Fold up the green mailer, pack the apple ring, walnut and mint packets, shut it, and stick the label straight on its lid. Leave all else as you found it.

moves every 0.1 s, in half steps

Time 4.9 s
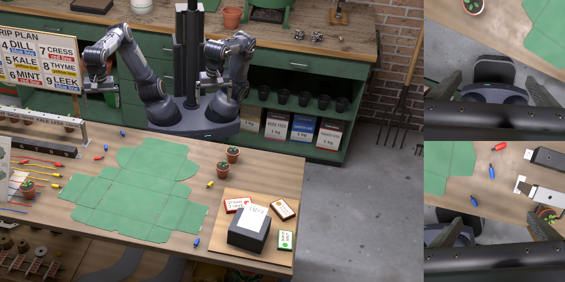C541 R402795639500600500401500486110e411754715 L512785641500600500401500486110e542756707

R501498502 L501498502
R501494502 L501494502
R501482502e500484500 L501482502e500484500
R502466504e500466500 L502466504e501464502
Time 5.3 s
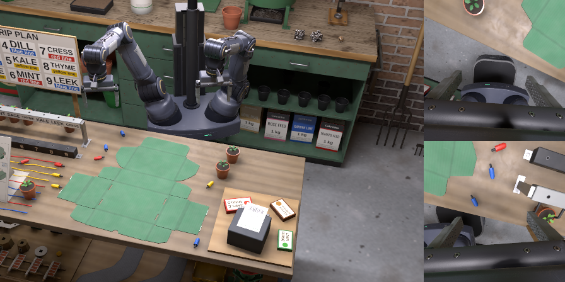C541 R401792639500600500401500486110e411754714 L512783641500600500401500486110e542755707

R502452504e500454500 L502452504e500454500
R501442502e500454496 L501444502e497456495
R501444502e500456496 L501446502e497458495
R501448502e501456497 L501450502e498456496
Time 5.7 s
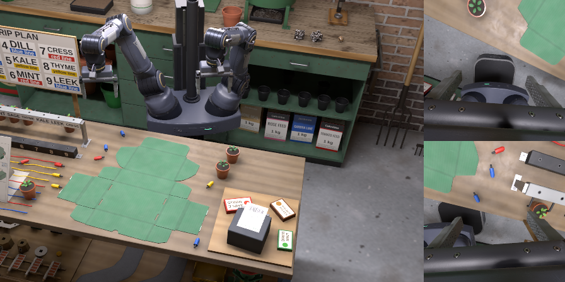C541 R401781639500600500401500486110e411744714 L512772641500600500401500486110e542746706

R502454504e500456500 L502454504e500456500
R503456501e500456500 L502456504e500456500
R501454502e500456500 L502454504e500456500
R501458502e500458500 L501458502e500458500
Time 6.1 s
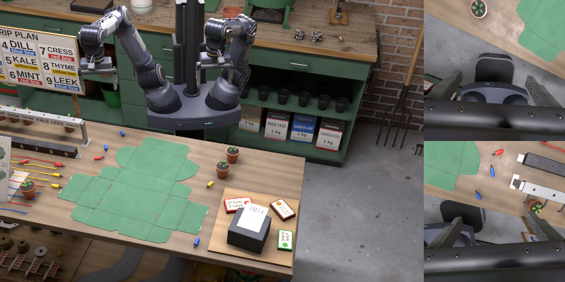C541 R401772639500600500401500486110e411735714 L512763641500600500401500486110e542737706

R501466502e499456503 L501466502e504456503
R502482504e499468503 L501482502e505468504
hold
hold
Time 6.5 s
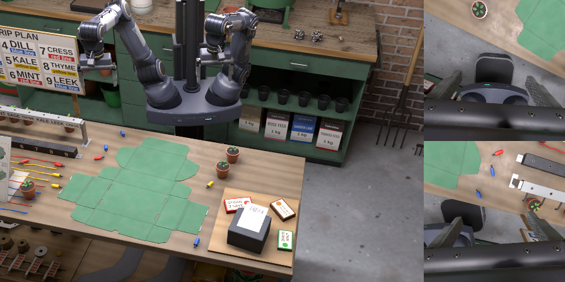C541 R401769639500600500401500485110e411729715 L512760641500600500401500486110e542730707

hold
hold
hold
B507500498
B521499493
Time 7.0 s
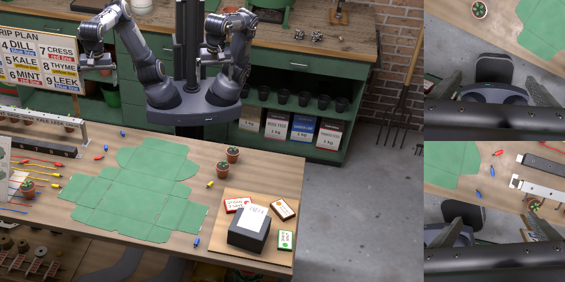C541 R401769639500600500401500486110e411729714 L512760641500600500401500486110e542730706

B537497486
B549496482
B553496481
R502498499 L503500501 B549496482
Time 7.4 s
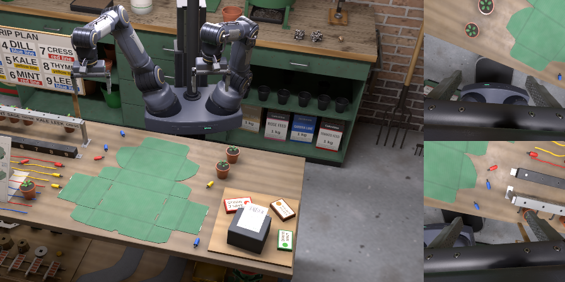C541 R398769624500600500400500490110e411729699 L508760621500600500400500491110e541730686

B541497485
B526498490
hold
hold
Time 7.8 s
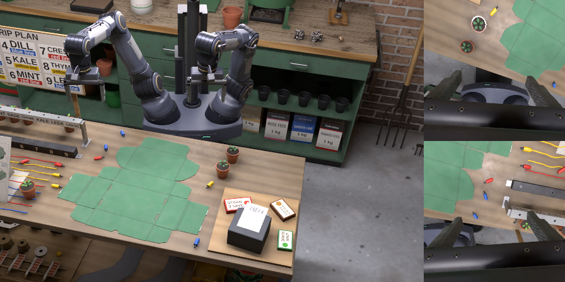C541 R395769615500600500400500493110e410729690 L505760608500600501400500494110e540730673

hold
hold
hold
hold
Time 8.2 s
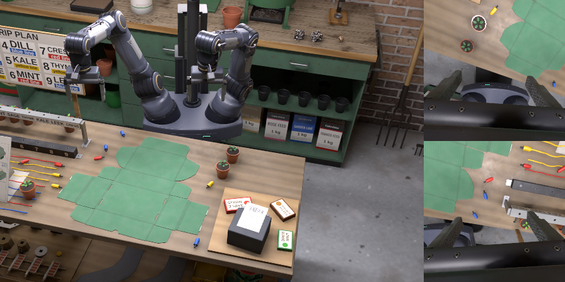C541 R395769616500600500400500493110e410729690 L505760609500600500400500494110e540730673

hold
hold
R501504497
R500516482497502499500
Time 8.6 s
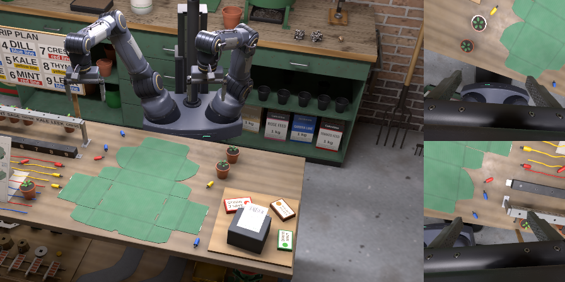C541 R395769615500600500400500493110e410729690 L505760609500600500400500494110e540730673

R498538461492506497500
R494560440487510496500
R492580423481514494500
R487592414478518493500e502510456
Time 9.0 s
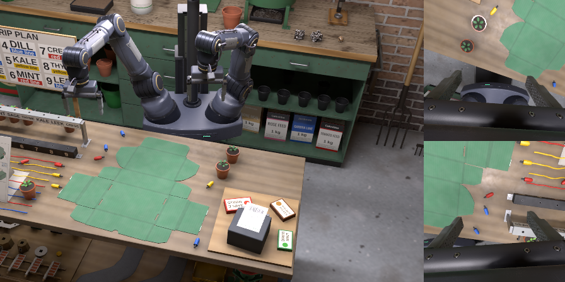C541 R393781604503600492400503499110e409730685 L505760609500600500400500494110e540730673

R483602412477522494500e504512451
R479604416477526494500e503514449
R473600426478528496500e500514453
R471586441478526498500e501514459
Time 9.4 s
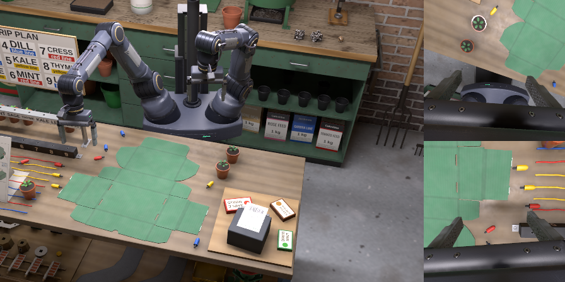C541 R389802586504597477402508516110e409733674 L505760609500600500400500494110e540730673

R472572456481522499500e501512468
R477552469485518501500
R485532483489512501500
R495512494
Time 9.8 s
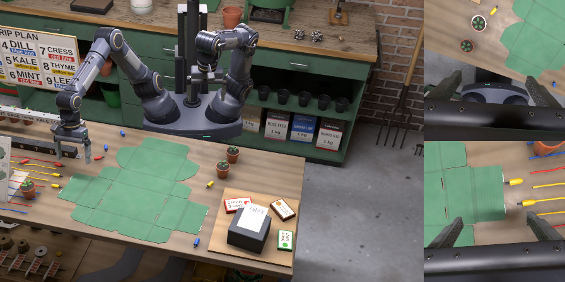C541 R384814579501594467404511528110e409735669 L505760609500600500400500494110e540730673

R500502500498502501500
hold
R501496502
R501496502500500500460 L502502499500500500460
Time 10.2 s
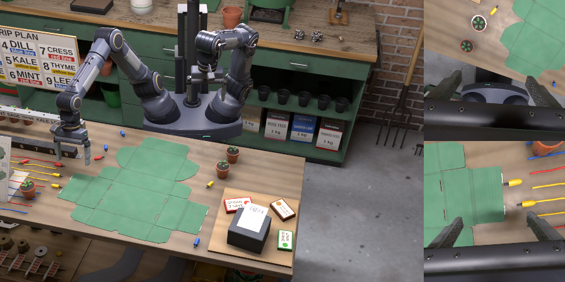C541 R383815579500594466405510528110e409735669 L505760609500600500400500494110e540730673

R501508502500500500460 L503524476496504502460
R503520501502500499460 L504552444493508504460
R503528501 L503570424489512506500
R501530502503500501460 L504576417488512506500
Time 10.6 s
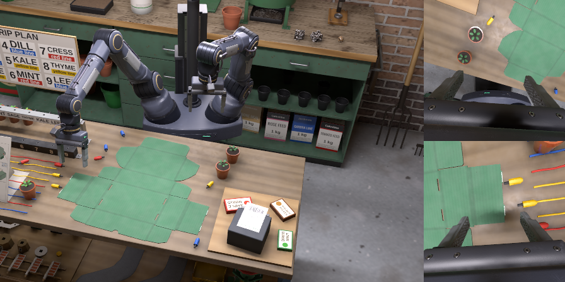C541 R383819579501594467405511528080e409736667 L505769599498600497400498499097e540732668

R502528504503500501470 L503574419487512505460
R502522504504500498500 L504574421487512505467
R503520501504500498500 L503574419487512505500
R503520501 L505574419488512506500
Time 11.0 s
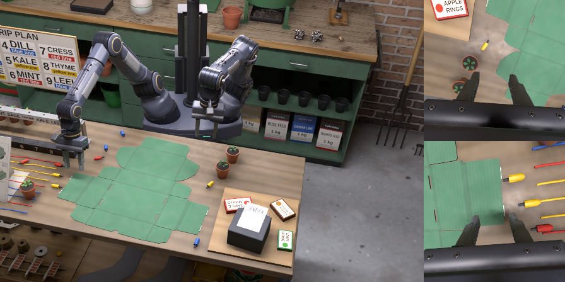C541 R383824579501595469405511529050e408738665 L506785582494599489400495508050e540737660

R504520503504498500500 L503574419489512506500
R502520504 L505576419488512506500
R503520501504500498500 L502574418487512505500
R503522501504500498500 L503572419487512505500
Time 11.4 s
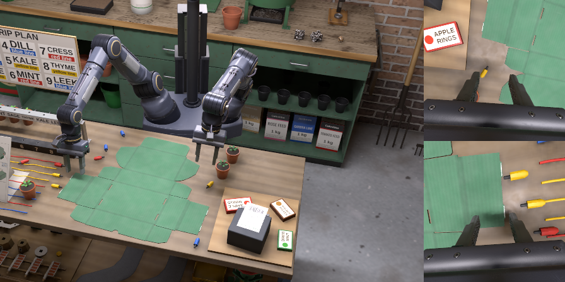C541 R384829579502596472405510528050e408739662 L506800565489598482402492516050e539746649

R503518501 L503574419488512506500
R503514501 L505576419488512506500
R504510503502500499500 L504576426489510506500
R502508504 L501578436493510504500
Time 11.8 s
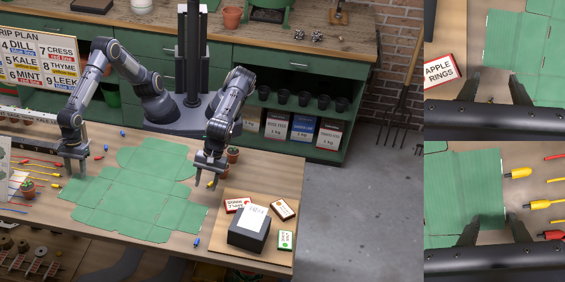C541 R384832579503596473405511528050e407741660 L506816549484596476404490525050e538759638

R501506502 L500580457498508501500
R501504502 L497578481505504497500
R501506502 L499560498
R501508502 L499538503504500498500
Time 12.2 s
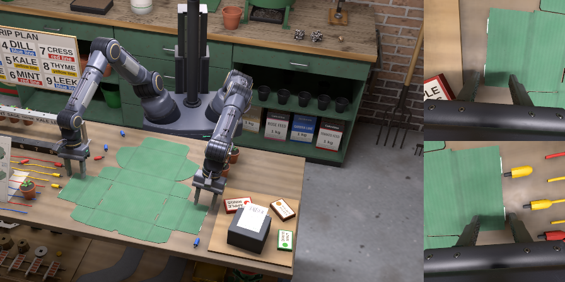C541 R384833579503596474405511528050e407741660 L506832543483596479405490529050e536771631

L503518501
L501508502
hold
hold
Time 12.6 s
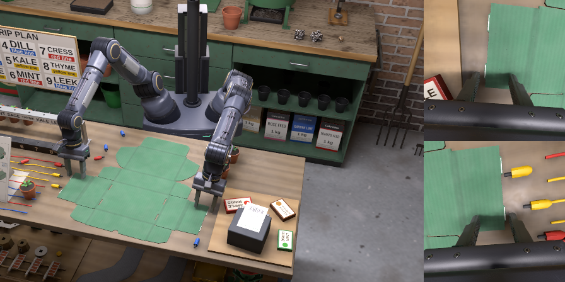C541 R384833579502596474405510528050e407741659 L506834543484597479405490528049e535772631

R504508500 L498504501501500502500
R508508498 L495504503
R518508495 L485504506
R528506492 L475504508
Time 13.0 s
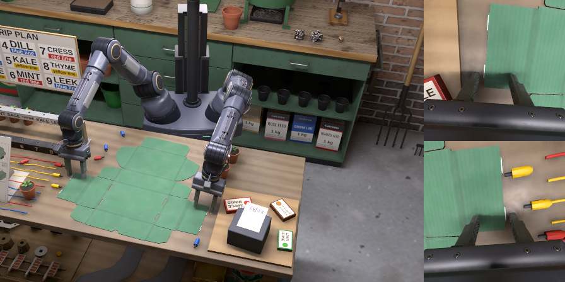C541 R385833578501597474405509529051e408741659 L505834543484597479404491528050e535772631

R528506492 L475502508
R521504496499498498500 L485500506500500500500
R519494497500498504500 L486492507497500495500
R521484496502498512500 L484480508494502488500
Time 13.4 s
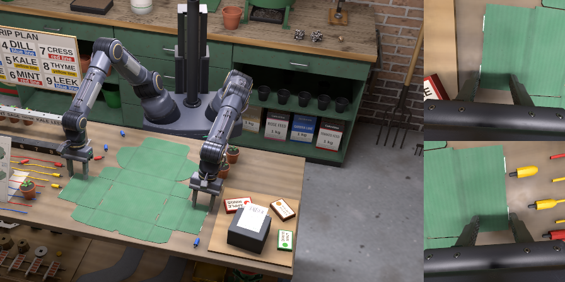C541 R386833578497597475404504529050e410740659 L504833543489597478404495527050e533771632

R521474496501498520500 L482472509491502482500
R509474500502500526500 L494474505488500477500
R511476499503500528500 L491474505487500475500
R514476497503500528500 L488474506487500475500
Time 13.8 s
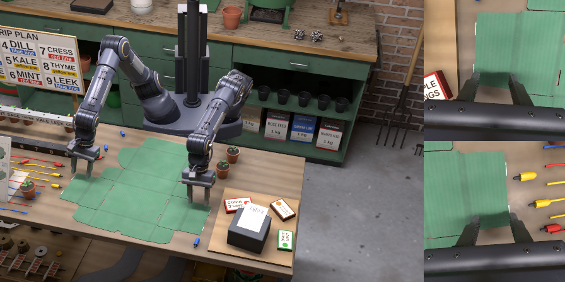C541 R389828577480595477405487528050e417738659 L501828544504595470405513528050e527766635

R519470497501500520500 L484472508491502482500
R523468497497500511500 L480470510494502492500
R527468495496498505500 L476468510495500498500
R532472492496498502500 L470472511494500501500
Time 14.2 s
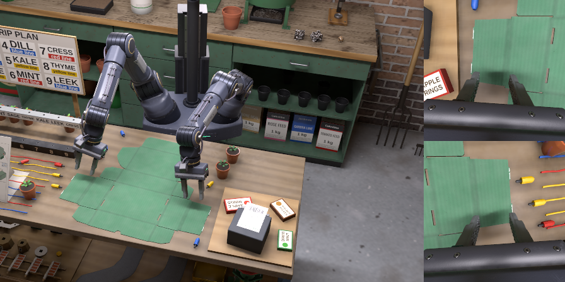C541 R394823576473593476406480528050e422735660 L496822546510593465406520528050e522763638

R537476490496500502500 L465476511
R540480490 L464482512
R541488492 L463488515498500501500
R538492491 L464494514
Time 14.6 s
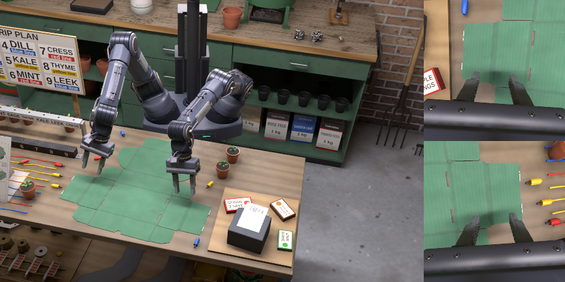C541 R402819573472593475406480528050e425734661 L488819548509593463406520528050e518762640

R527496495 L478496509
hold
hold
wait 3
R502496504 L503496505
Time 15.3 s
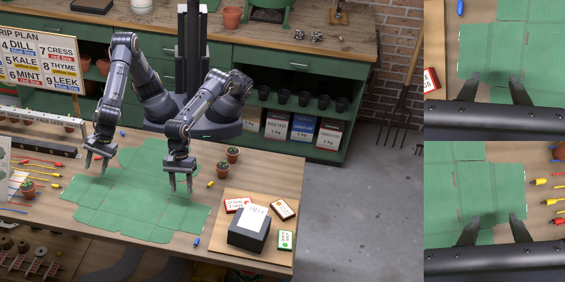C541 R404819573473593475406480528050e426734660 L486819549509593463406520527050e516762641

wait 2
L503498501
hold
R505498504499500498510 L503500505501500502510
R510506515502500487500 L505508518509500509500
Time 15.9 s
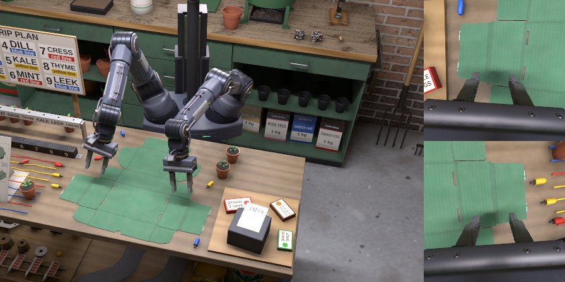C541 R404819573473593474406480528050e426734660 L486819549509593464406520528050e516761641

R518514527508500476500 L509514529520498517500
R521518532509500470500 L512520536524498521500
R523520531510500468500 L511520539525498523500
R520522530510500468500 L510522537524498521500
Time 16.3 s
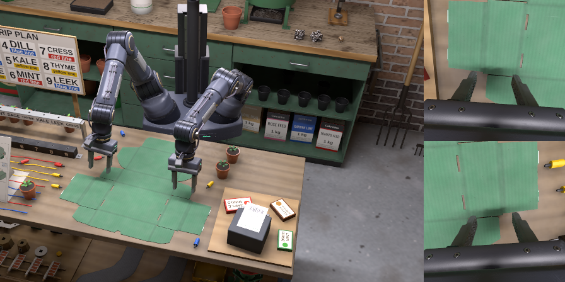C541 R408823578491598480404497528060e421735662 L488822555497597478404503528060e523760640

R518526527512498471500 L508528532527500517500
R514540518518498479500 L503542523527500509500
R511550508520498487500 L500552513525500500500
R506544503515500494500 L498544505516502496500
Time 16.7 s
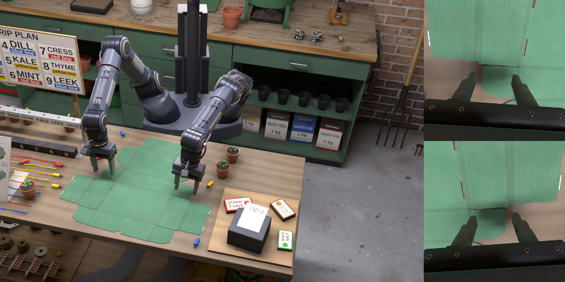C541 R410831582507599492404509527060e418739657 L489831560490599496404491527060e525767635

R504528503 L500528504
R502510504 L502510504500500500500
L504504503
hold
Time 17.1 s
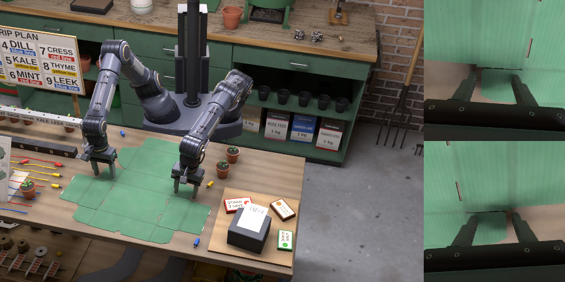C541 R411834582507600494404508528060e418740654 L488834560491600499404491528060e524770633

hold
R506504503 L497502504
R512502501 L493500504
R516502501 L487500505
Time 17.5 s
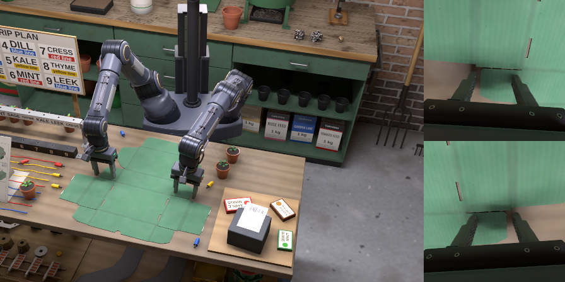C541 R411834582506600495404507528061e418740654 L487834560491600499404492527060e524770633

R520502503 L487498509
R519502519 L497498524
R521502541 L506498542
R521502557 L513500556
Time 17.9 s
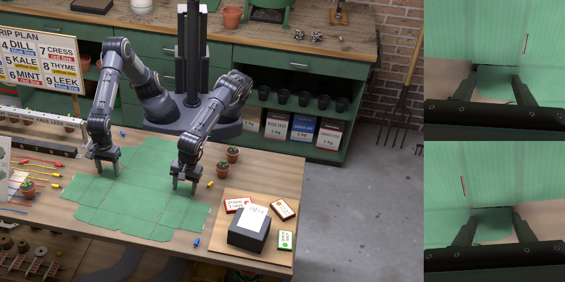C541 R414834586506600494404508527060e419738657 L487834565491600499404492528060e525765636

R518502561 L513500559
R516502557 L512500557
R515500555 L512498553
R505498540 L514494531
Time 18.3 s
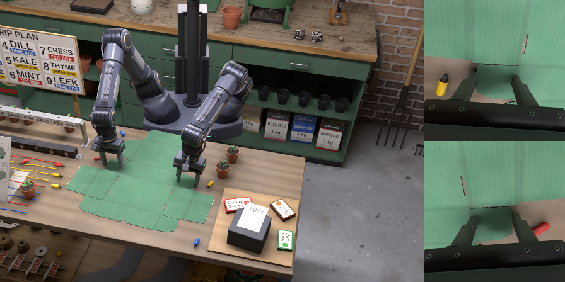C541 R417834596507600494404508527060e418734665 L490834576491600499404492528060e531754643

R490488521499502498490 L518486509499500503490
R467466501489502501500 L529466483491500505500
R451448492482502505500 L541448465483498507500
R432458474484502504500 L546458442485498506500
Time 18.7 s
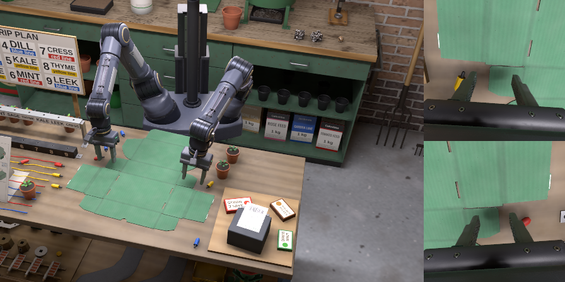C541 R409827596505599486404509528050e416732672 L496826571488599491404490528054e536750645

R421480457489500501500 L547482421490498503500
R413496446496500500500 L547498408495500503500
R417500449496500500500 L545500413496500502500
R431518464502500499500 L542518433500500500500
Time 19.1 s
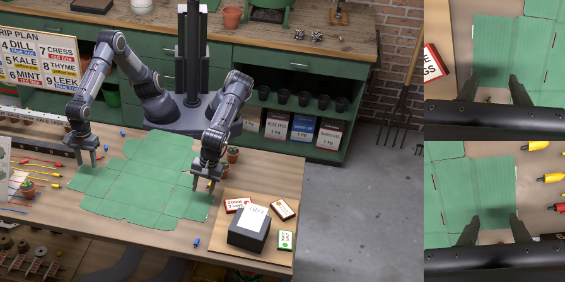C541 R392826585506598482404510527050e412736665 L505826553486598488404490528050e536761637

R450538481505500497500 L534538457506500499500
R472532494 L521532480
L509512495
hold
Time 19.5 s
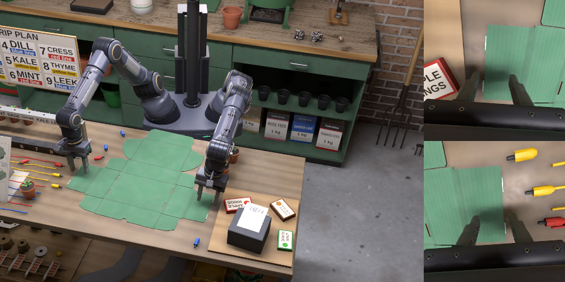C541 R386831584507599485404511527050e409741659 L509831549486599491404489528050e535772631

hold
R502506499 L499506498
R502512495 L495514496
R501514493498500501500 L495518496498500501500
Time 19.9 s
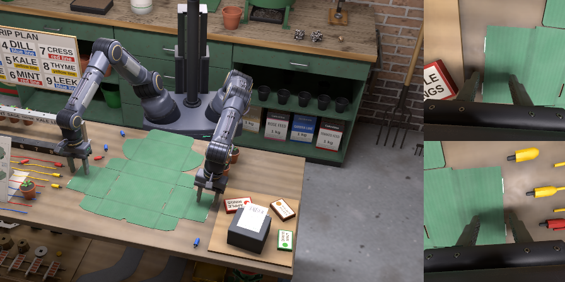C541 R386833583507599485404511528050e409741658 L508833548486599491404489528050e535773630

R502512495 L495514496496498500500
R513506495498500501500 L488506502
R525506492 L476506506
R526506493 L476506506501502502500
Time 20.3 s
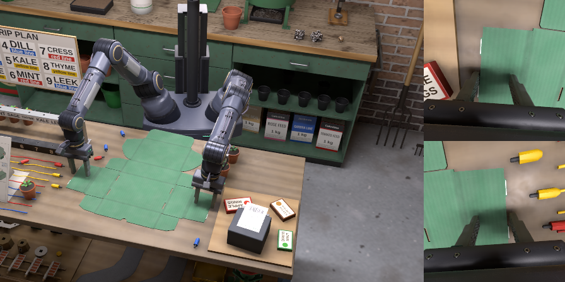C541 R388834582505599485404509528051e410741657 L506834548488599489404491527051e533773631

R518504495499498498500 L487504505501502502500
R514494497501498506500 L488494504497502495500
R516482496503498514500 L487482505495502487500
R517474498504498521500 L485474506493500481500
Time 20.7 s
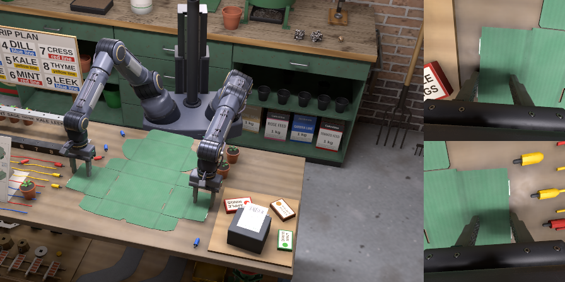C541 R388832582496599487404500528051e413740657 L505832548496599487404500527051e531772631

R519472497502500521500 L484472508492500480500
R523476497500500527500 L480474510488502477500
R527474495499498528500 L478474509484502479500
R530472493494496519500e539484509 L472472510485502488500
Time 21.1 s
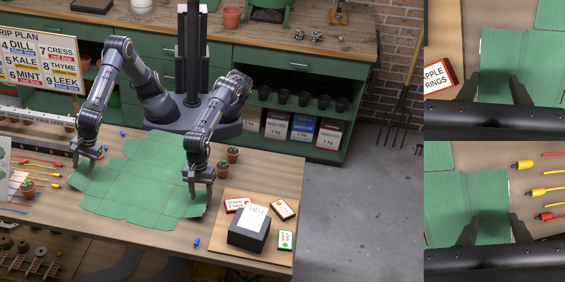C541 R390827581476596488406480527052e420737657 L503827549513596477406519526052e524767635

R537470492489496508500 L466472513487504498500
R542472489488498502500 L460474514488504504500
R548474488488498499500 L455476517490502507500
R553480486492498497500 L450482517493502508500
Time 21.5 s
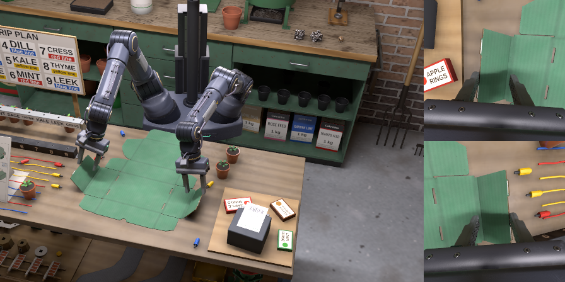C541 R396820580472594480406478528052e425734662 L497820550513594468406522526051e521759641

R554488487494496497500 L450490517497502506500
R554496487495498496500 L450500517
R548504488 L454506515
R535510493 L468510512
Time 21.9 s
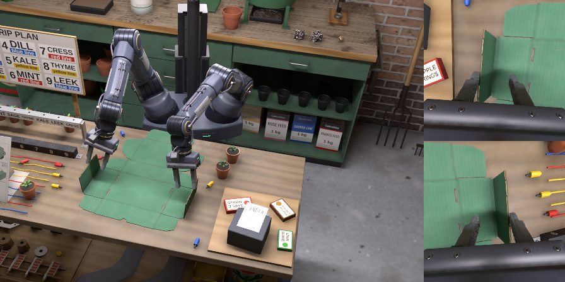C541 R405818577472593478406478527050e428733662 L489817553512593466406522526051e517758643

hold
hold
hold
hold
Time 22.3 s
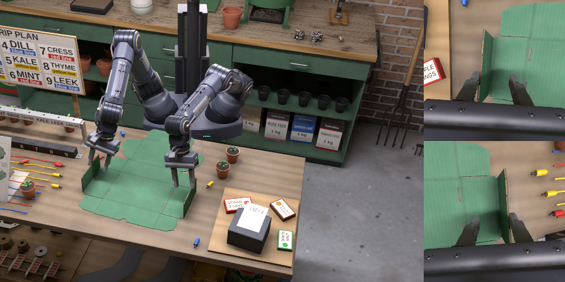C541 R406819577473594478406480527050e428733662 L488817553512593466406522526051e517758643

R498504496496500488485 L499514503
R492510493493500479460
R480514497491500473460
R477512503492500475460
